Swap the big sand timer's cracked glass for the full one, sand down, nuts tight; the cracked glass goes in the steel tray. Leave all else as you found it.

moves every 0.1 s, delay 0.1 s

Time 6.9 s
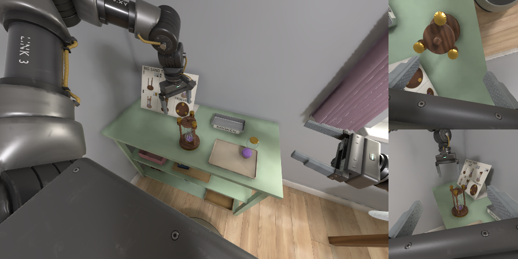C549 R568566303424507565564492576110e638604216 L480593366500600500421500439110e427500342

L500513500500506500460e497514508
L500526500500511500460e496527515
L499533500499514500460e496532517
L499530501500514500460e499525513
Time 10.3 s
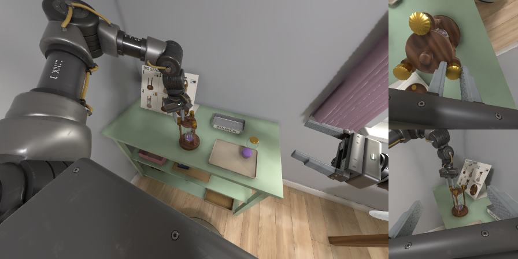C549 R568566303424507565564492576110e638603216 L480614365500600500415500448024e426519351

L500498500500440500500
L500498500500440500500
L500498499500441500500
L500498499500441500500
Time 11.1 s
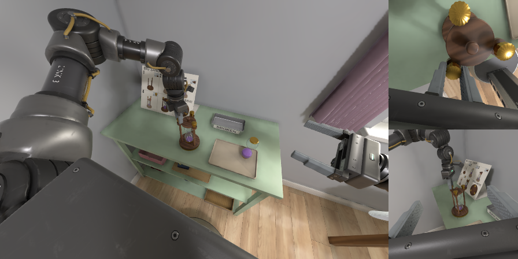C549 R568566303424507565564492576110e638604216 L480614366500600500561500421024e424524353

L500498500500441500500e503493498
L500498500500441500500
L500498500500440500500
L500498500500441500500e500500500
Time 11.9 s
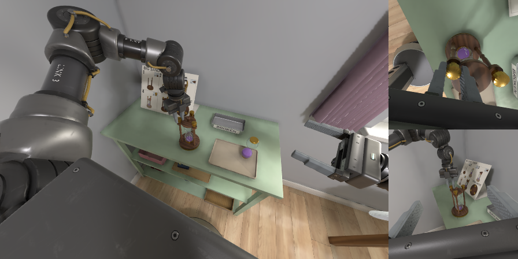C549 R568566303424507565564492576110e638603216 L480614366499600500573500568024e424523353

L500499500500441499500e499497499
L500498500500441500500e501493498
L501498499500441500500
L501498499500441500500
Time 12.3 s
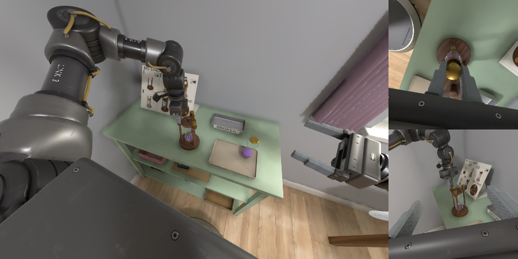C549 R568566303424507565564492576110e638604216 L480614366500600500499500600024e424523353

L500498499500440500500e498503501
L500499500500441500500e501494499
L500498500500440500500
L501498500500445500500e500498499
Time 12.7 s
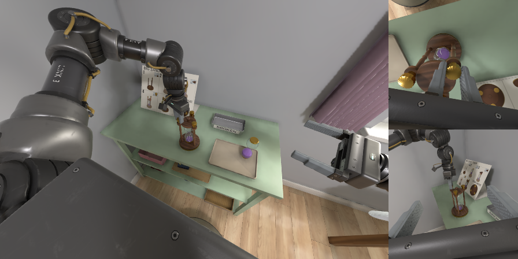C549 R568566303424507565564492576110e638604216 L480614366500600500425500566024e424524353

L500498500500464500500
L500499500500486500500
hold
hold
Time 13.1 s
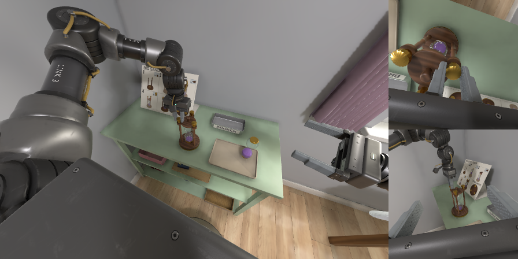C549 R568566303424507565564492576110e638603216 L480614366500600500404500529024e424524353

L501498499500500500500
hold
hold
L501498499500500500510
L501498499500500500508
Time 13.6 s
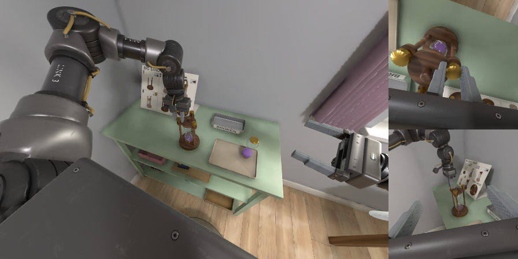C549 R568566303424507565564492576110e638603216 L480614365500600500404500529024e424524353

hold
hold
L499501500500513500500
L499501501500535500500
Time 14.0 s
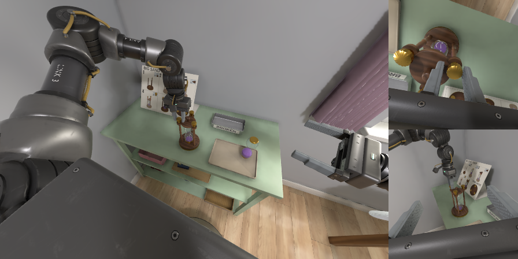C549 R568566303424507565564492576110e638603217 L480613366500600500405500530032e424523353

L499500500500551500500e501495499
L500500500500557500500
L500500499500559500500e502492498
L500500500500560500500
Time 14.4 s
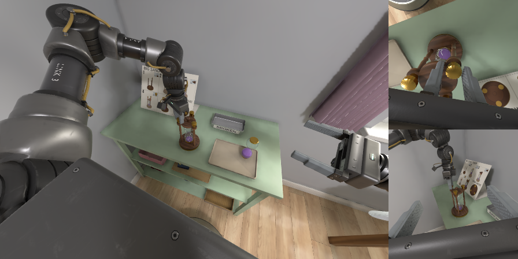C549 R568566303424507565564492576110e638604216 L480614366500600500447500585032e425522352

L500499500500559500500
L500500500500560500500e502493498
L500500500500560500500
L499499500500559500500
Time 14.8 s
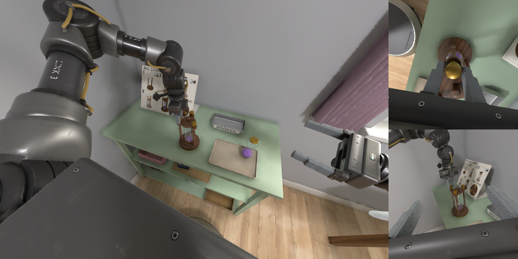C549 R568566303424507565564492576110e638604216 L480614366500600500528500596032e426520352

L500499500500559500500e499501500
L500500500500559500500
L500501500500559500500
L500500500500559500500
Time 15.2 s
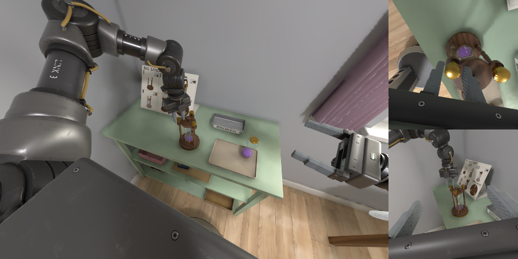C549 R568566303424507565564492576110e638603216 L480613366500600500590500544032e426519351

L500499500500559500500e498503501
L500499499500560500500
L500500500500559500500
L499500500500559500500
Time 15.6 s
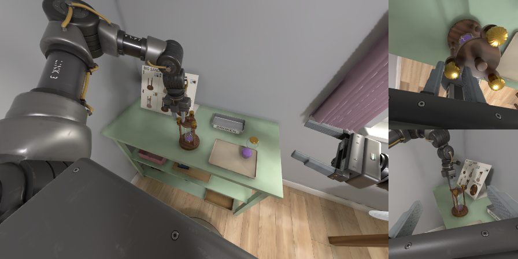C549 R568566303424507565564492576110e638604216 L480613366500600500593500463032e426519352

L500500500500559499500
L500500500500559499500e498501500
L500500500500559500500
L500500500500559500500
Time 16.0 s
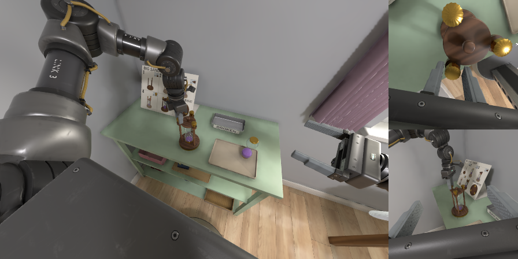C549 R568566303424507565564492576110e638604216 L480613366500600500535500406032e426519351

L500500500500559500500
L500500500500560500500e498504501
L500499500500560500500
L499500500500559500500
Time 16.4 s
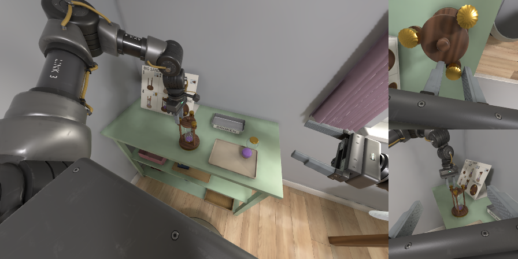C549 R568566303424507565564492576110e638604216 L480613366500600500453500412032e426518351

L500500500500558500500
L500500499500559500500
L500499499500546500500
L500499500500524500500
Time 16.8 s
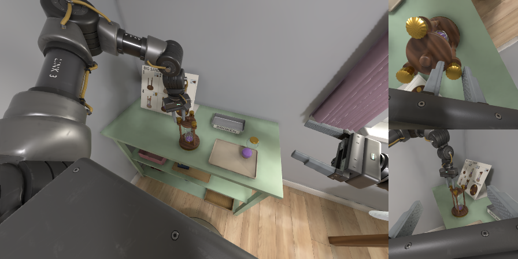C549 R568566303424507565564492576110e638604216 L480613366500600500404500473032e426518351

L500500500500508500500
hold
L500500500500500500468
L500500500
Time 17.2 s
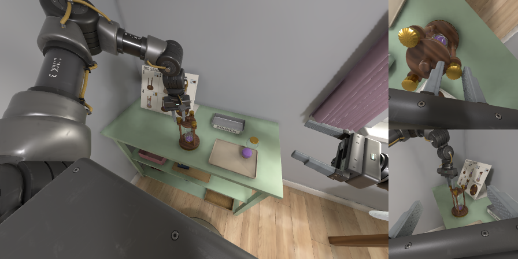C549 R568566303424507565564492576110e638604216 L480613366500600500401500487032e427517351

hold
hold
hold
hold
L501500500500476500500e500499500
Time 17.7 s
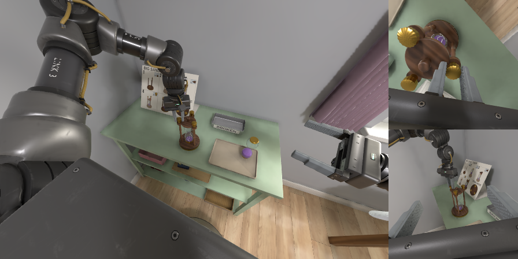C549 R568566303424507565564492576110e638604216 L480613366500600500401500486024e427517351

L501500500500453500500
L501500500500442500500
L501500500500441500500
L501500500500440500500e498504501
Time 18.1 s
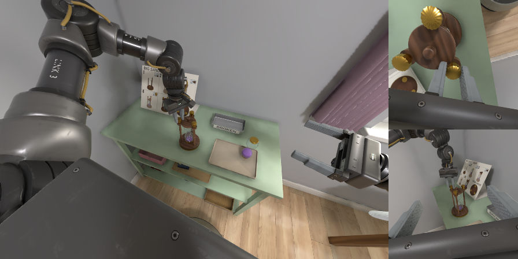C549 R568566303424507565564492576110e638604216 L480614366500600500427500431024e426518351

L501500500500441500500
L501500500500441500500
L501500500500441500500
L501500500500441500500
